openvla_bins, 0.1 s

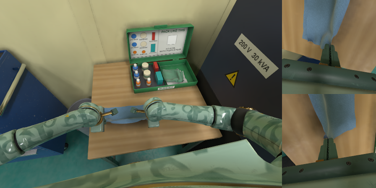R 51 127 677, -1 33 94, -8 -94 33, 2. L -193 145 665, 0 33 94, 9 94 -33, 2. Base. Head -11 56. Camera 687, 0 -56 -83

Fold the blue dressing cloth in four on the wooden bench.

128 132 128 131 127 127 10 129 131 128 128 128 128 8 128 128 128 128 128
